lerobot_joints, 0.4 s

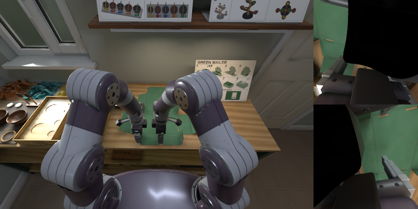R joints -28 23 21 108 3 30 -63, 360 -20 87, -5 0 -100, 100 -2 -5, 94. L joints -17 16 26 115 1 23 -74, 363 97 89, 1 -1 -100, -100 0 -1, 94. Torso joints 656. Base. Head 0 50. Camera 17 1 748, 64 0 -77, 0 -100 0
{"right_j1.pos": -28.3, "right_j2.pos": 23.3, "right_j3.pos": 21.4, "right_j4.pos": 108.0, "right_j5.pos": 2.9, "right_j6.pos": 30.0, "right_j7.pos": -62.8, "right_grip.pos": 100, "left_j1.pos": -16.8, "left_j2.pos": 16.2, "left_j3.pos": 25.5, "left_j4.pos": 115.0, "left_j5.pos": 0.5, "left_j6.pos": 22.8, "left_j7.pos": -73.6, "left_grip.pos": 100, "t1.pos": 656.5, "forward.pos": 0.0, "left.pos": 0.0, "turn_left.pos": 0.0, "pan.pos": 0.0, "tilt.pos": 49.9}

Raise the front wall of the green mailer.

{"right_j1.pos": -28.5, "right_j2.pos": 28.0, "right_j3.pos": 24.3, "right_j4.pos": 106.3, "right_j5.pos": 4.1, "right_j6.pos": 24.0, "right_j7.pos": -64.6, "right_grip.pos": 100, "left_j1.pos": -17.0, "left_j2.pos": 21.7, "left_j3.pos": 29.0, "left_j4.pos": 112.8, "left_j5.pos": 0.4, "left_j6.pos": 15.9, "left_j7.pos": -73.7, "left_grip.pos": 100, "t1.pos": 656.5, "forward.pos": 0.1, "left.pos": 0.0, "turn_left.pos": 0.0, "pan.pos": 0.0, "tilt.pos": 49.9}
